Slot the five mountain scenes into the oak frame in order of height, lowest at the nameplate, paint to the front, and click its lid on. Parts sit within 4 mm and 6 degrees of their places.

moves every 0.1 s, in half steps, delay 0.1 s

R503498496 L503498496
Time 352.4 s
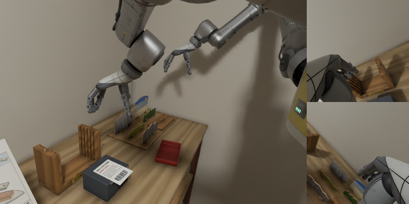C521 R535542484500600500402500522104t509490633i525612635m507613635r489613631e638447480 L472562389500600500598500479104t509510633i525388635m506387635r489387631e510475305

R503492496 L502492498
R503480496e494484501 L502480498e499486504
R503464496e495468503 L503464496e499470504
R505450497e494452499 L503450496e500458502
R505444497e491444490 L503444496e500456500
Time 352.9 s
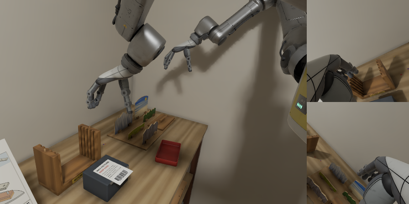C521 R535537484500600500402500522104t509490633i525612635m507613635r489613631e638443480 L472557389500600500598500479104t509510633i525388635m506387635r489387631e511471304

R503448496e491450494 L501448496e500460502
R503454496e492458501 L501454496e498462502
R502458498e493462505 L502460498e497464504
R502458498e495462505 L502458498e497462504
R502466498e496472513 L502466498e497466506
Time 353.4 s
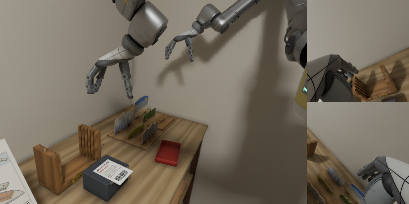C521 R535525484500600500402500522104t509490633i525612635m507613635r489613631e638430478 L472545389500600500598500478104t509510633i525388635m506387635r489387631e511460304

R505480497e495486515 L503480496e497480506
hold
hold
hold
hold
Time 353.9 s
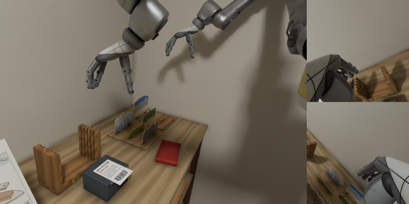C521 R535522485500600500402500522104t509490633i525612635m507613635r489613631e638427480 L472542389500600500598500479104t509510633i525388635m506387635r489387631e510455305

hold
B498502507
B494505520
B488509537
B483512552
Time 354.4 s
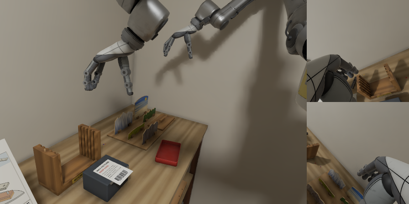C521 R531522480500600499402500518104t509490633i525612635m507613635r489613631e636427479 L472542382500600499598500482104t509510633i525388635m506387635r489387631e512454300

B479515563
B477517569
B477517571
B478516567
B481514559
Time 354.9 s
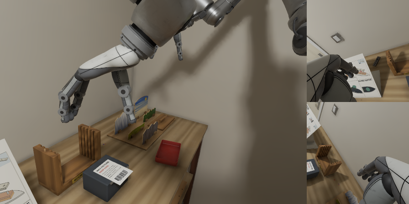C521 R514521441500600500400500495104t509490633i525612635m507613635r489613631e616426466 L478541332500600500600500506104t509510633i525388635m506387635r489387631e535454265

B485511547
B490507531
B495504514
hold
hold
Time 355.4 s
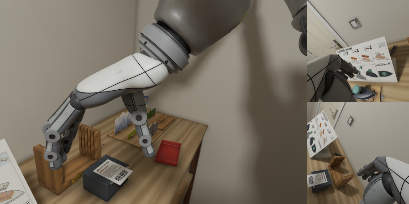C521 R509521421500600500402500483104t509490633i525612635m507613635r489613631e604426456 L486541308500600500598500517104t509510633i525388635m506387635r489387631e554455246

hold
hold
hold
hold
hold
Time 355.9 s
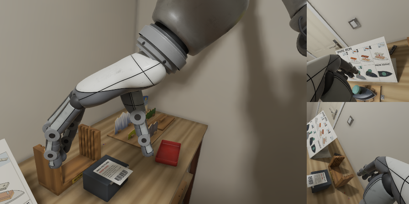C521 R508522421500600500402500483104t509490633i525612635m507613635r489613631e605426456 L486541309500600500598500517104t509510633i525388635m506387635r489387631e554454245

hold
hold
R501504506500502500500t500503501i500497501m500497500r500497500
R497510516500506500500t501507501i500493501m500493500r500493500
R492520533498512502500t501509500i500490500m500490500r500490500
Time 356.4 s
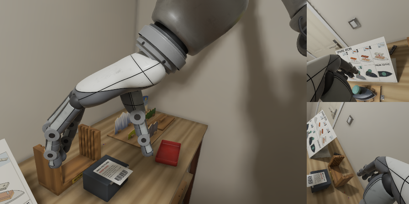C521 R508522422500600500401500484103t509491634i525611635m507611635r489611631e605427457 L486541309500600500598500517104t509510633i525388635m506387635r489387631e554454246

R485532552496518501500t502510500i500490499m500489500r500489500
R478544571494524501500t502509500i500491499m500489500r500490500
R474554583494528501500t502510500i500491500m500489500r500490500
R473556587495530503500t502510500i500490500m500489500r500490500
R473556587495530503500t502510500i500490500m500489500r500489500
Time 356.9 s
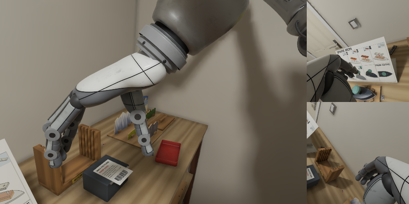C521 R502534439500600495400500503070t512507634i525594635m506594635r489595631e603440467 L486541309500600500598500517104t509510633i525388635m506387635r489387631e554454246

R473560585495530503500t502510500i500490500m500489500r500489500
R476564581496530501500t502510500i500489500m500489500r500489500
R479572578496528501500t502509500i500489500m500490500r500489500
R481580574496524501500t501509500i500489500m500495500r500490500
R483586562497522504500t501509500i500495500m500495500r500495500
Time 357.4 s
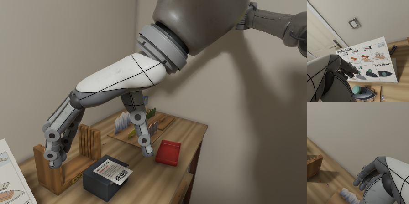C521 R494551460497599490404500529038t514522634i525577635m506577635r489577631e603472481 L486541309500600500598500517104t509510633i525388635m506387635r489387631e554454245

R485590552497520504500t500503500i500496500m500495500r500497500
R487596542498516502500t500503500m500496500
R488600534500512502500i500498500m500499500e483604491
R492604525500510502500t500507499i500496499m500499499
R495602519500508502500t500501500i501500500m500499500
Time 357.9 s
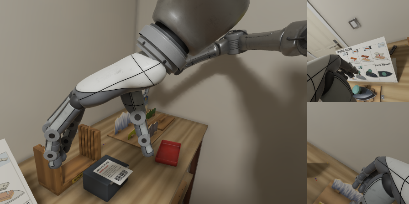C521 R490577473495599487409501542026t515529634i525571635m506572635r489572631e602501483 L486541309500600500598500517104t509510633i525388635m506387635r489387631e554454245

R498592512i500501500m500499500
R499574504502502502500m500500501
R500550498
R503530496
R503512496
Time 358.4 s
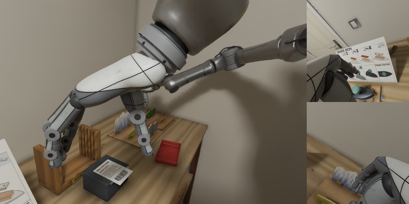C521 R489597475494599487411501545025t515530634i525571635m506571636r489572631e600520479 L486541309500600500598500517104t509510633i525388635m506387635r489387631e554454245

hold
hold
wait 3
R505494497
hold
R504494499
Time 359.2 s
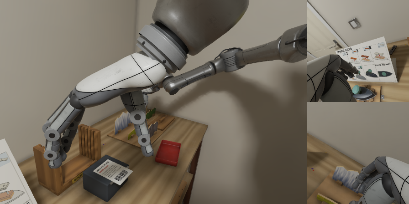C521 R489598475494599488411500545025t515530634i525571635m506571636r489572631e600521478 L486541309500600500598500517104t509510633i525388635m506387635r489387631e554454245

hold
hold
R502508498
R503520496
R503540496
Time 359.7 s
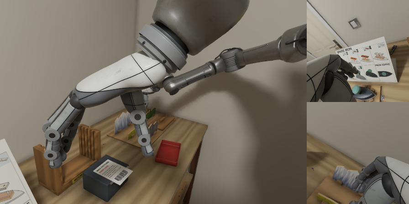C521 R489600475494599488411500545025t515530634i525571635m506571636r489572631e600523478 L486541309500600500598500517104t509510633i525388635m506387635r489387631e554454245

R501556496
R502572498
R502576498
R504568499
R502554498
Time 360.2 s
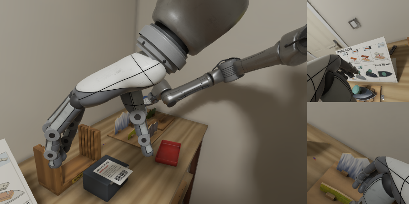C521 R489616475494599487411501545025t515530634i525571635m506571636r489572631e599533473 L486541309500600500598500517104t509510633i525388635m506387635r489387631e554454245

R502538498
R503524496
R503510496
hold
hold
